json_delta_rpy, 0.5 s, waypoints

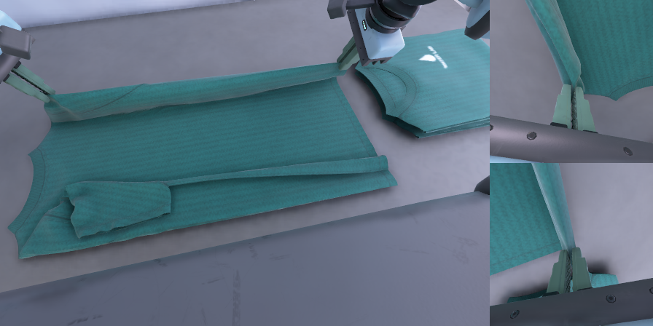R 577 -307 821, 33 0 -94, 94 0 33, 5. L 565 276 860, 25 1 -97, -80 57 -20, 4. Base. Head -12 63. Camera 219 -13 1141, 44 -9 -89, -20 -98 0

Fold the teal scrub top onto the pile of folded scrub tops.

{"right": {"position": {"x": -25.4, "y": 0.7, "z": -23.0}, "rotation": {"roll": -0.1, "pitch": -6.4, "yaw": 0.0}, "grip": 0.06}, "left": {"position": {"x": -43.5, "y": -0.9, "z": -41.0}, "rotation": {"roll": 0.0, "pitch": -4.9, "yaw": -0.1}, "grip": 0.01}, "base": {"forward": -0.2, "left": 0.1, "turn_left": 0.0}}
